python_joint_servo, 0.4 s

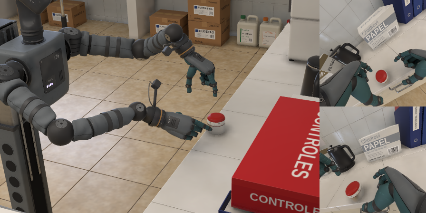R joints 67 17 -79 79 -160 37 -58, 608 100 68, 26 80 -54, 96 -29 3, 55, tips 15 -1 125, 15 94 125, 6 44 74, -10 40 66, -21 39 59. L joints 73 34 -45 82 47 -91 31, 586 194 145, 0 0 -100, -100 -1 0, 54, tips 15 0 125, 15 -94 125, 6 -44 74, -10 -40 66, -21 -39 59. Torso joints 676. Camera 1196 -1332 952, -40 79 -46, 90 43 -5
right.servo_j([1.176, 0.296, -1.376, 1.373, -2.786, 0.644, -1.019])
right.gripper.move(0.055)
right.move_thumb(0.015, -0.001, 0.125)
right.move_index(0.015, 0.094, 0.125)
right.move_middle(0.006, 0.044, 0.074)
right.move_ring(-0.010, 0.040, 0.066)
right.move_little(-0.021, 0.039, 0.059)
left.servo_j([1.281, 0.586, -0.780, 1.430, 0.814, -1.580, 0.539])
left.gripper.move(0.054)
left.move_thumb(0.015, 0.000, 0.125)
left.move_index(0.015, -0.094, 0.125)
left.move_middle(0.006, -0.044, 0.074)
left.move_ring(-0.010, -0.040, 0.066)
left.move_little(-0.021, -0.039, 0.059)
torso.move(0.676)

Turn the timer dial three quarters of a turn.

right.servo_j([1.181, 0.288, -1.378, 1.355, -2.778, 0.635, -1.025])
right.gripper.move(0.054)
right.move_thumb(0.015, -0.001, 0.124)
right.move_middle(0.006, 0.044, 0.073)
left.servo_j([1.283, 0.580, -0.781, 1.421, 0.813, -1.577, 0.535])
left.move_middle(0.006, -0.043, 0.073)
left.move_ring(-0.010, -0.040, 0.065)
